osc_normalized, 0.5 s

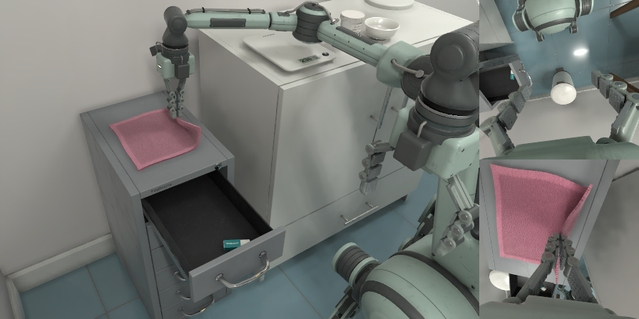R 432 -685 678, 8 -1 -100, -100 0 -8, 2. L 407 -5 870, 0 0 -100, 0 100 0, 116. Camera 809 192 1283, -43 -64 -63, -84 54 2

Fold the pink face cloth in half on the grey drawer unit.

[-0.010, 0.014, 0.006, 0.006, -0.126, -0.001, 1.00, 0.000, 0.001, 0.000, 0.000, 0.000, 0.000, -1.00]
